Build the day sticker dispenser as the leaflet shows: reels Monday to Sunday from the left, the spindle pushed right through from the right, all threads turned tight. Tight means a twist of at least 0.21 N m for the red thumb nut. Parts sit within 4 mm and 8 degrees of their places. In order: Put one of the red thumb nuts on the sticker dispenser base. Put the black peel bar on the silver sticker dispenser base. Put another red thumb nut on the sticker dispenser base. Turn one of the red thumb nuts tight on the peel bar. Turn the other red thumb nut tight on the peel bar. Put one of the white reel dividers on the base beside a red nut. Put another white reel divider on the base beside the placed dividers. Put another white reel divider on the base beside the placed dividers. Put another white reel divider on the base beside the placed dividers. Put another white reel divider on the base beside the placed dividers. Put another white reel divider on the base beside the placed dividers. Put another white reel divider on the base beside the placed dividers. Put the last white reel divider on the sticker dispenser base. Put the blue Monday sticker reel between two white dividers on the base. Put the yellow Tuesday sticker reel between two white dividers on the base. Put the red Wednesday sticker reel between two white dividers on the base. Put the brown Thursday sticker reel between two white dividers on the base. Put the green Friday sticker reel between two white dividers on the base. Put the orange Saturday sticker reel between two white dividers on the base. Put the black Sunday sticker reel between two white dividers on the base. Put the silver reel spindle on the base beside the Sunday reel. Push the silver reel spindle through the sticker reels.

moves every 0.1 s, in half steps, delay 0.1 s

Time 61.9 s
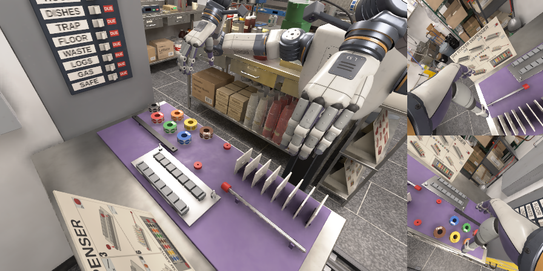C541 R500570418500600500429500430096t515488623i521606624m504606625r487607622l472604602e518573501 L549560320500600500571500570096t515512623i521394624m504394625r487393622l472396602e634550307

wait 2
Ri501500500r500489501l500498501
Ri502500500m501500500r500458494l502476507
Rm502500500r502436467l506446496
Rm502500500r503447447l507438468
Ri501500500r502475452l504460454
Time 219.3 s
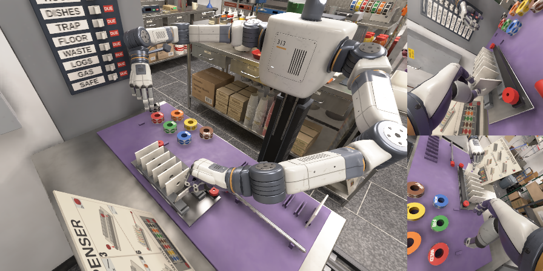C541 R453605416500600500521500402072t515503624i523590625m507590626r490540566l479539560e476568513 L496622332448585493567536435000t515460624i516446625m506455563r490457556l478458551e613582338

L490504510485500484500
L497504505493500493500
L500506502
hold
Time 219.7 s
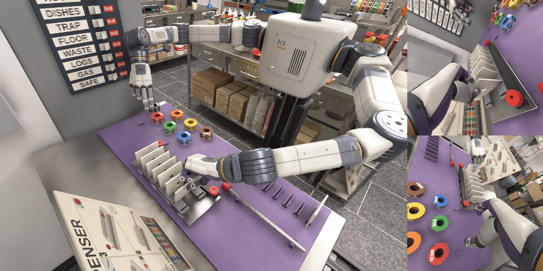C541 R453605416500600500521500402072t515503624i523590625m507590626r490540566l479539560e476568513 L495622333454588486569526433000t514460623i516446625m506455563r490457556l478458551e611577338

Lt503492498
L500500500
L502490498
L505486495505500505500
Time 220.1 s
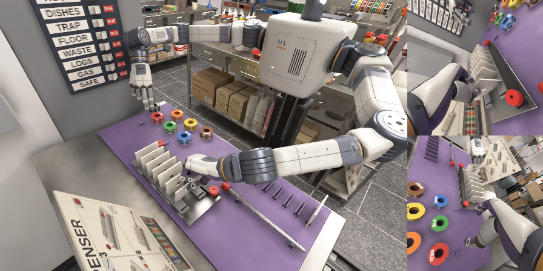C541 R453605415500600500521500402072t515503624i523590625m507590626r490540566l479539560e476568513 L495621333454588487569526433000t515460624i516446625m506455563r490457556l478458551e611577338

L507490493510500512500
L509500492513500518500
L509502492516500523500
L509504492517500525500
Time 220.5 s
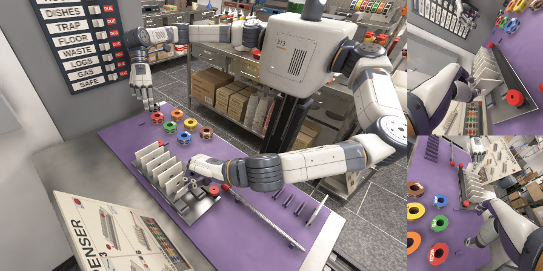C541 R453605415500600500521500402072t515503624i523590625m507590626r490540566l479539560e476568513 L496620332445583494566539435000t515460624i516446625m506455563r490457556l478458551e615583338

L509506492517500525500
L509504492516500521500
L507504495513500518500
L504502497508500513500
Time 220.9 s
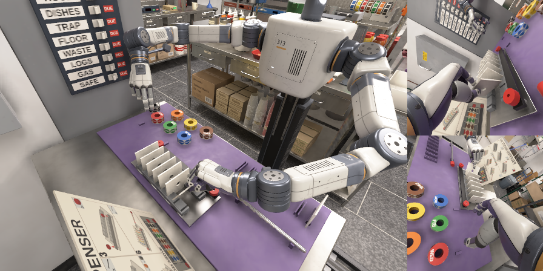C541 R453605415500600500521500402072t515503624i523590625m507590626r490540566l479539560e476568513 L497620331433574502559555440000t515460624i516446625m506455563r490457556l478458551e618592340

L502502500
L500500500503500504500e502498500
L500500500e502494498
Le502498500
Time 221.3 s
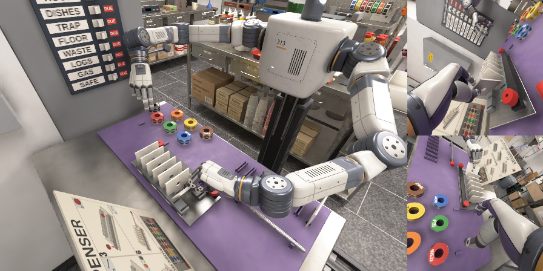C541 R453605415500600500521500402072t515503624i523590625m507590626r490540566l479539560e476568513 L497621331430572504557558442000t515460624i516446625m506455563r490457556l478458551e618594341

hold
hold
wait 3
L501504496499500494500
L503506493500502490500
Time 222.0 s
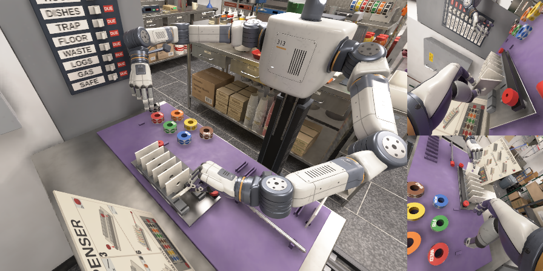C541 R453605415500600500521500402072t515503624i523590625m507590626r490540566l479539560e476568513 L498621331430572504557558442000t515460624i516446625m506455563r490457556l478458551e618593341

L503506493
L502506498
L502506500
L502506500
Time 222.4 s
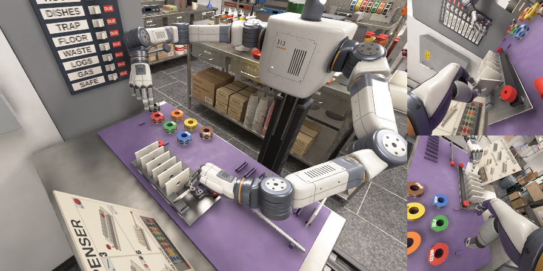C541 R453605415500600500521500402072t515503624i523590625m507590626r490540566l479539560e476568513 L498622330434575505559556441000t515460624i516446625m506455563r490457556l478458551e617592341

L502506498
L502506498
L502504498
L504504497
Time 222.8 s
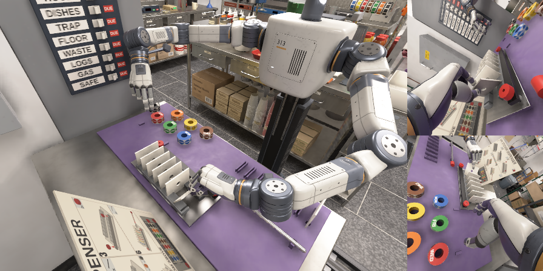C541 R453605415500600500521500402072t515503624i523590625m507590626r490540566l479539560e476568513 L498623329434575505559556441000t515460624i516446625m506455563r490457556l478458551e617593341

hold
L500502500498500498500
L493498505490500490500
L488494512482500481500
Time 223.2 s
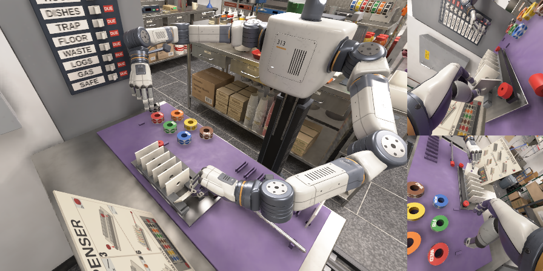C541 R453605415500600500521500402072t515503624i523590625m507590626r490540566l479539560e476568513 L499624329434575504559555441000t516461624i516446625m506455563r490457556l478458551e617592340

L485492517475500476500
L483494517475500474500
L483498517475500474500e472436491
L484500515477500476500
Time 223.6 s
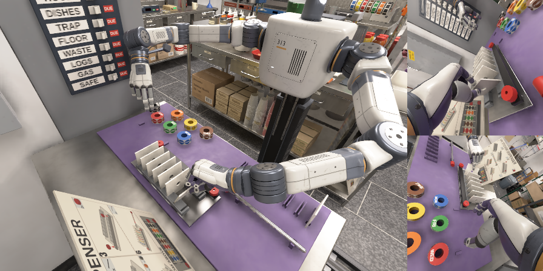C541 R453605416500600500521500402072t515503624i523590625m507590626r490540566l479539560e476568513 L496622332447585491566534434000t515460624i516446625m506455563r490457556l478458551e613581338

L490500510483500485500
hold
hold
hold
